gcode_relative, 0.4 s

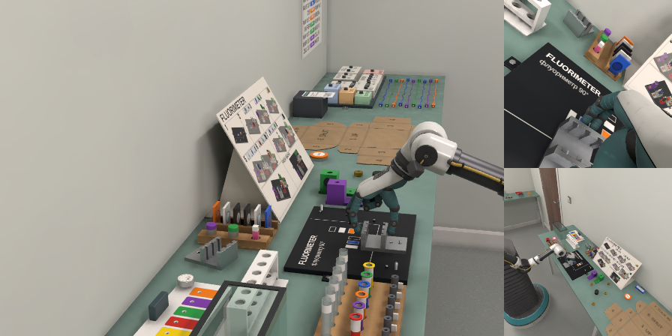R 560 -252 42, -1 1 -100, 100 1 -1, 55, tips 15 10 124, 24 80 125, 6 80 125, -10 43 56, -22 42 51. Base. Camera 428 1121 670, 26 -90 -34, -96 -27 -3

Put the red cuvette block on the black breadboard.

G91 G1 X-25.3 Y8.2 Z49.8 A0.1 B0.0 C6.9 S60.1
M100 (thumb) 1.0 1.4 0.0
M100 (index) 0.0 1.3 0.0
M100 (middle) 0.0 1.3 0.0
M100 (ring) 0.3 -1.2 5.9
M100 (little) 0.2 -2.0 5.7
